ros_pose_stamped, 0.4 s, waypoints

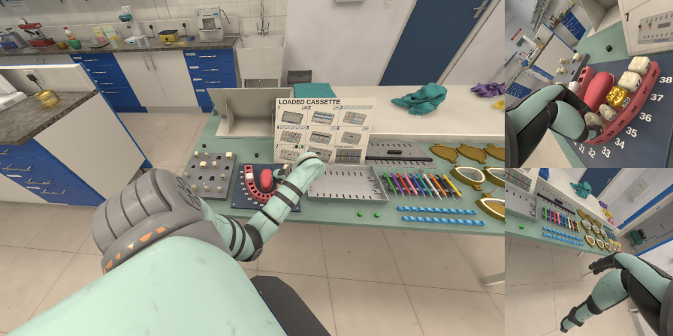R 439 -225 1041, 0 0 -100, 100 0 0, 81, tips 13 -10 103, 18 89 104, 3 90 105. L 413 359 844, 0 1 -100, 30 -95 -1, 9, tips 12 -24 104, 13 -54 105, 6 -37 53. Base. Head 52 45. Camera 79 64 1430, 39 55 -74, 78 -62 -5
right_pose: {position: {x: 0.4388, y: -0.2248, z: 1.0406}, orientation: {x: -0.707, y: -0.707, z: 0.001, w: 0.001}}
right_gripper: {position: 0.0806}
right_thumb: {thumb_x: 0.0126, thumb_y: -0.0103, thumb_z: 0.1033}
right_index: {index_x: 0.0178, index_y: 0.0890, index_z: 0.1043}
right_middle: {middle_x: 0.0034, middle_y: 0.0896, middle_z: 0.1053}
left_pose: {position: {x: 0.4129, y: 0.3588, z: 0.8439}, orientation: {x: -0.988, y: -0.154, z: -0.001, w: 0.003}}
left_gripper: {position: 0.0091}
left_thumb: {thumb_x: 0.0121, thumb_y: -0.0238, thumb_z: 0.1045}
left_index: {index_x: 0.0128, index_y: -0.0536, index_z: 0.1046}
left_middle: {middle_x: 0.0058, middle_y: -0.0373, middle_z: 0.0531}
base: {forward: 0.0000, left: 0.0000, turn_left: 0.000}
head: {pan: 0.899, tilt: 0.784}

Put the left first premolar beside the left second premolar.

right_pose: {position: {x: 0.4390, y: -0.2251, z: 1.0404}, orientation: {x: -0.707, y: -0.707, z: 0.001, w: 0.000}}
left_pose: {position: {x: 0.4126, y: 0.3592, z: 0.8311}, orientation: {x: -0.988, y: -0.153, z: 0.000, w: -0.001}}
left_gripper: {position: 0.0000}
left_thumb: {thumb_x: 0.0129, thumb_y: -0.0367, thumb_z: 0.1011}
left_index: {index_x: 0.0152, index_y: -0.0431, index_z: 0.1014}
left_middle: {middle_x: 0.0057, middle_y: -0.0363, middle_z: 0.0544}
base: {forward: 0.0000, left: 0.0003, turn_left: 0.000}
head: {pan: 0.898, tilt: 0.784}
